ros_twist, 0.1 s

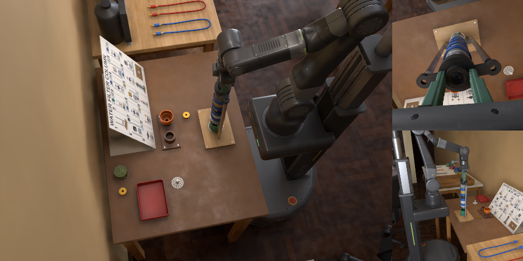R 310 -78 356, 0 -1 -100, 13 99 0, 35. Base. Camera 579 608 1499, -11 -42 -90, -98 19 3

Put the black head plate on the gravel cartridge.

twist: {linear: {x: -0.001, y: -0.001, z: -0.037}, angular: {x: 0.00, y: 0.00, z: 0.00}}
gripper: {position: 0.024}
cmd_vel: {linear: {x: 0.000, y: 0.000}, angular: {z: 0.00}}
